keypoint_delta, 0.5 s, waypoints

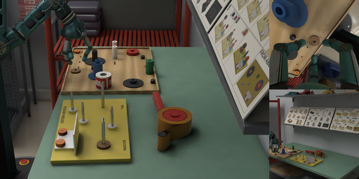R -234 620 1541, 0 100 -1, -100 0 -4, 52, tips 0 -35 152, 29 17 152, -30 17 152. Base. Camera 688, 0 44 90, 100 -1 0

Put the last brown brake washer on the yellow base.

R500545500498499502498499502t500500500i500501500m499500500 B500500500
